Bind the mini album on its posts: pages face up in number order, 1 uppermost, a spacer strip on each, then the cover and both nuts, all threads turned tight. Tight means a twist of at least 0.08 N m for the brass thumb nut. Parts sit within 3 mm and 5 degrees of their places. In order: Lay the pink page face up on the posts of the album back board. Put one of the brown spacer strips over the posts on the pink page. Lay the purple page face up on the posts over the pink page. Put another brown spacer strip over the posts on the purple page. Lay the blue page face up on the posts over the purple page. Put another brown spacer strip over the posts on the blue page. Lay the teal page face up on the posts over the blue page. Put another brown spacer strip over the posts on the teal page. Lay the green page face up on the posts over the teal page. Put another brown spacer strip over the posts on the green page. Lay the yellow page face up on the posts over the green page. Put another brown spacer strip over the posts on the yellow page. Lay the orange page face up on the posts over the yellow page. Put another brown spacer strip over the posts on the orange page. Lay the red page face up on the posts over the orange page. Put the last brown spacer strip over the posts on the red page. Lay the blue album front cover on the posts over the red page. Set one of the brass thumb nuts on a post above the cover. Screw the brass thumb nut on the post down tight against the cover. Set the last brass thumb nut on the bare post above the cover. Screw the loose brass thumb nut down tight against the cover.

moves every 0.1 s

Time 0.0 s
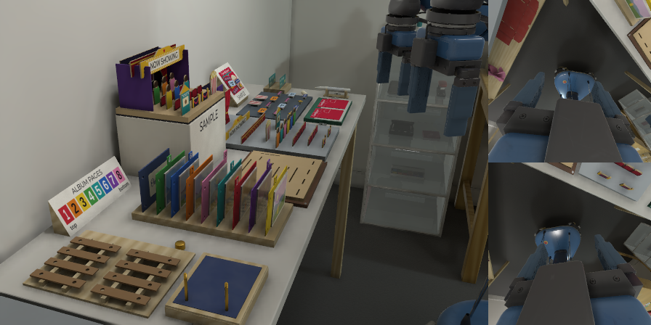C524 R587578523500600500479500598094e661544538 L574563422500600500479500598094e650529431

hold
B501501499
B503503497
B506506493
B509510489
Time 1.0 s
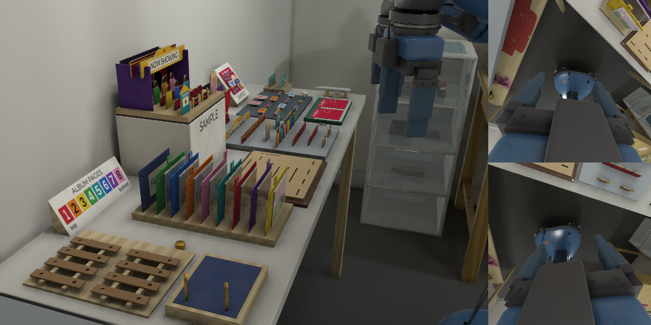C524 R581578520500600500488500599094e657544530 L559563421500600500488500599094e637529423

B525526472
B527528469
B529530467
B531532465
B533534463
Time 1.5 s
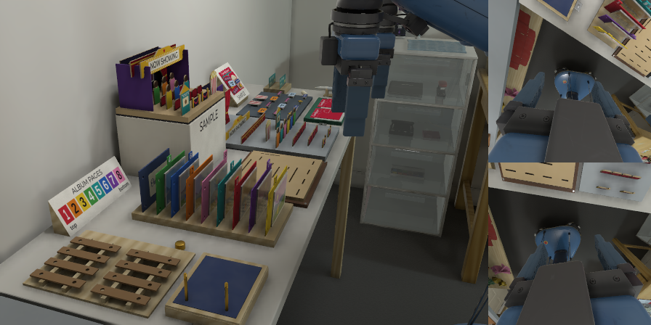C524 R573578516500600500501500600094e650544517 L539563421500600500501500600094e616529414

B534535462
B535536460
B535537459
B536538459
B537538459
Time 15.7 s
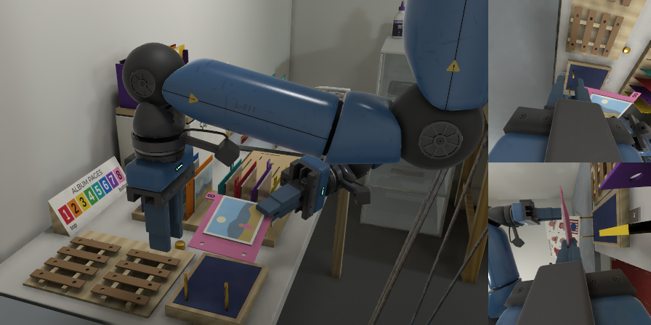C524 R509599412428511432498598518004e616546465 L477596389500600500532500595025e555546373

R491520492495503492500
R496508497498501497500
R500502499500501499500
hold
hold
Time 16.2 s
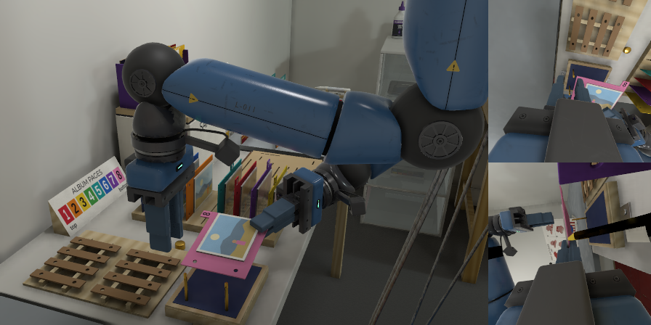C524 R507603410427513433504599515004e611546464 L477595389500600500532500595025e555546373

hold
hold
R495500495 L494503506
R492501491 L487506513
R492502492 L478509522
R495504495 L471513529
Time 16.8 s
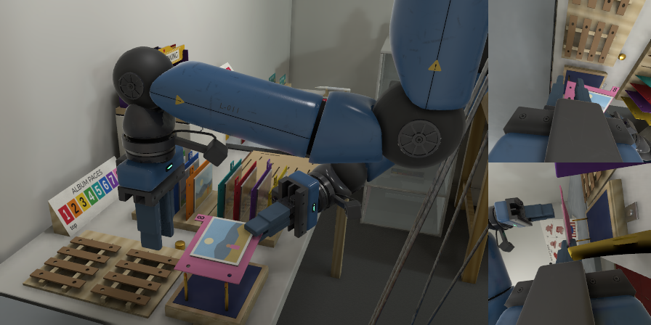C524 R505604408426513434504599515004e608546463 L471598395500600500532500595025e548546375

R497506498 L468514533
R499509500 L468514534
R500509500 L468514534
R501509500 L468514533
R501509500 L468513533
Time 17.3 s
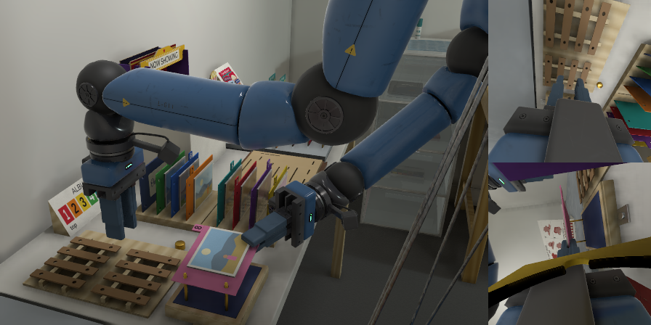C524 R504609407426513433504599515004e603545462 L453607413500600500532500595025e527542384

R500510500 L468513533
R500512500 L468514532
R500514500 L471516529
R500514500 L481519520
R500510500 L491521509
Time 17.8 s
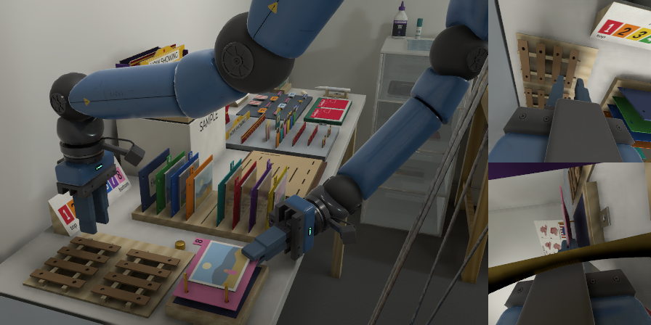C524 R504616407426513434504599515004e594544459 L437616429500600500532500595025e505530396

R500505499 L498519502
L501515499
L501513499
L500511500
L500507500
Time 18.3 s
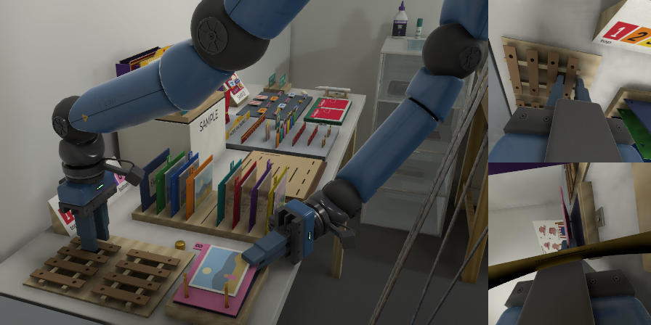C524 R504617407426513434504599515004e591543458 L437624429500600500532500595025e498525399

hold
hold
hold
hold
hold
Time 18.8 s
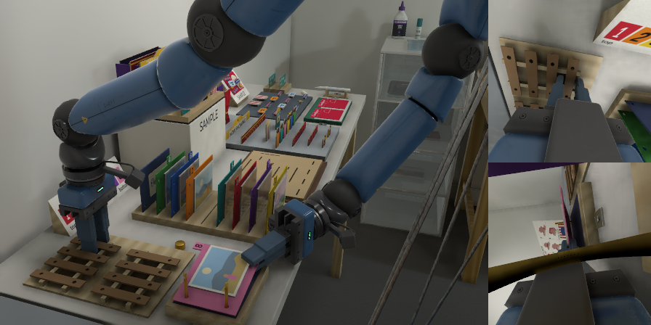C524 R504617407426513433504599515004e591543458 L436625429500600500532500595025e498524400

hold
hold
hold
R500500500500500500510 L501499500500500500475
R500500500500500500509
hold
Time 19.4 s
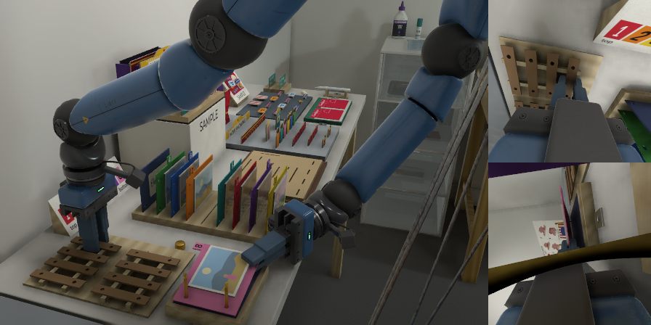C524 R504617407426513433504599515006e591543458 L437625429500600500532500595017e498525399

hold
hold
hold
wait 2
R505499504 L500491500
R509498507 L503484498
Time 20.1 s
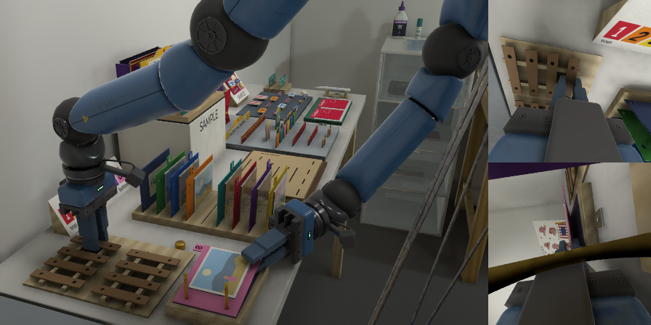C524 R505617408427513433504599515013e592544459 L436623429500600500532500595017e500526399

R511497509 L512483490
R512497510 L521484483
R513497510 L527484478
R511497509 L532483474
R508498507 L535484471
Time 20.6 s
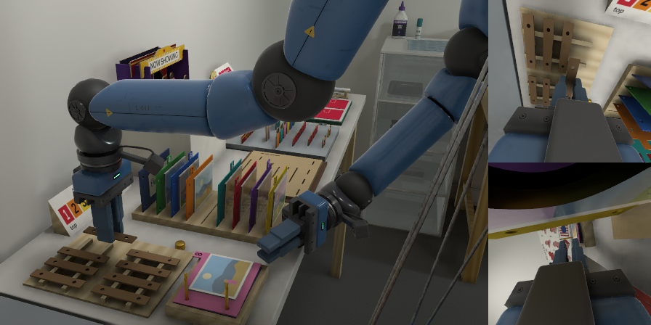C524 R511616413427513433504599515013e603545462 L448614420499600500532500595017e520539388

L536485470
R501500501 L536487470
L537492469
L538497468
L539501468
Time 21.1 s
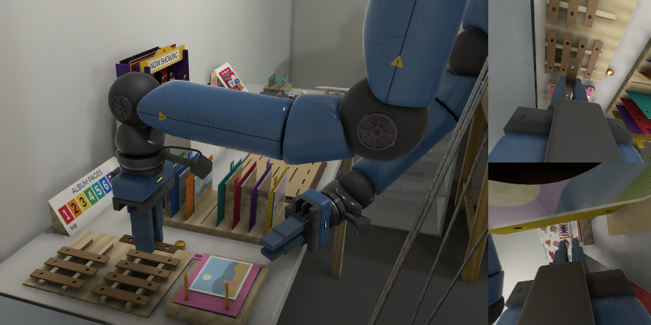C524 R512616414427513433504599515013e604545463 L469608404500600501532500595017e544545376

L537502470
L534502472
L528501477
L516501487
L507501495
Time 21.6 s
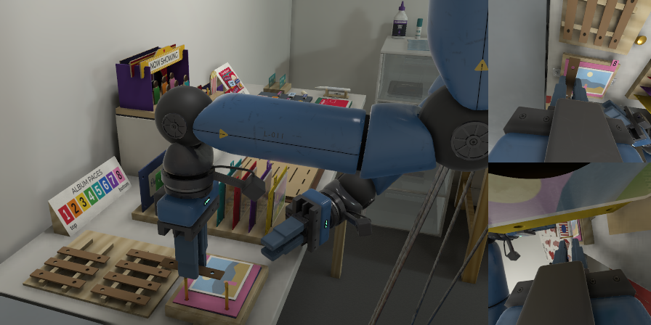C524 R512615414426513433504599515013e604545463 L485609391500600500532500595017e563545371

hold
L500500499
hold
hold
L506500498
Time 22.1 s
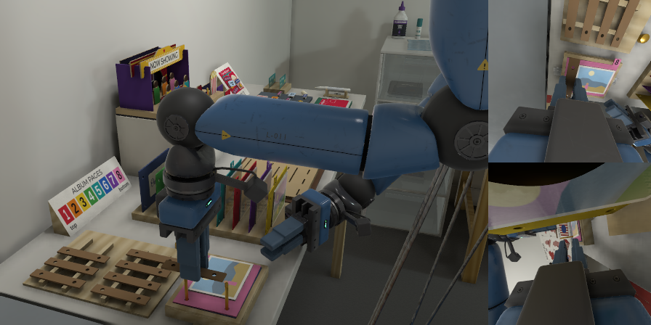C524 R512616414426513433504599515013e604545463 L486609390500600500532500595017e563545371

L511500497
L511501497
L508502497
L504505498
L501508500
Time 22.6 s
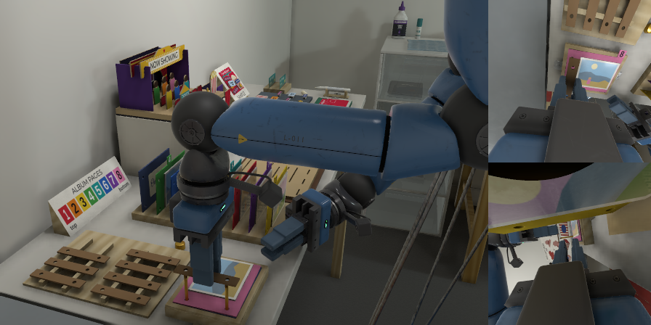C524 R512615414426513433504599515013e604545463 L490610389500600500532500595017e568544370

L500509500
L500509500
hold
hold
hold
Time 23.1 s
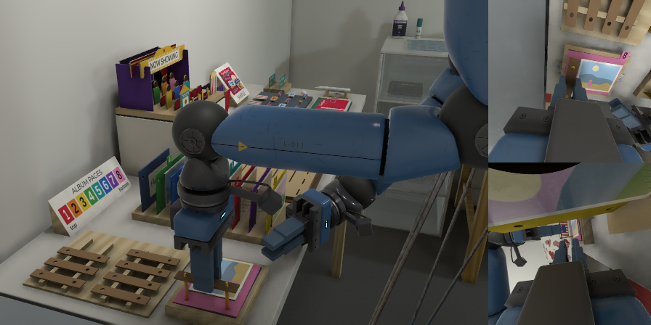C524 R512615414426513433504599515013e604545463 L490613389500600500532500595017e567544370

hold
L500500500
L500498500500499500500
hold
hold
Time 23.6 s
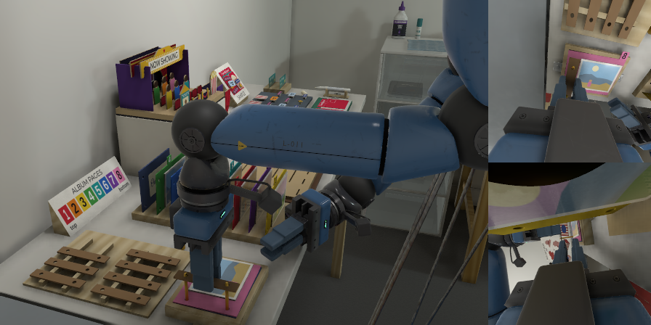C524 R512616414426513433504599515013e604546463 L490612389500600500531500595017e568544370

L500502500
L500504500
L500503500
hold
hold
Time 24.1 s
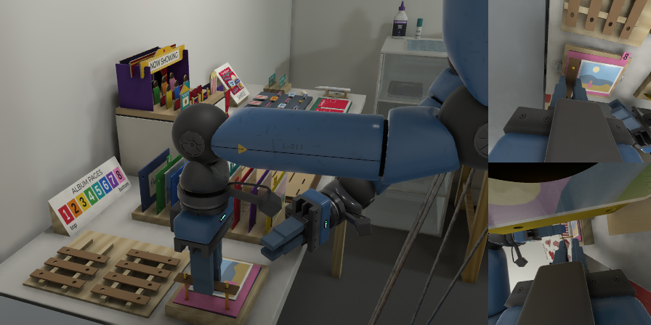C524 R512616414426513433504599515013e604545463 L490614389500600500531500595017e567544370

hold
L500507500
L500514500
L500516500
L500515500500500500510
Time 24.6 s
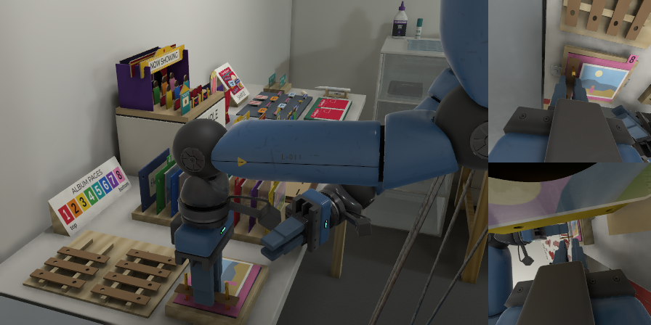C524 R512615414426513433504599515013e604545463 L490619389500600500531500595017e566544370

L500509500500500500509
hold
L501500500
hold
hold
hold
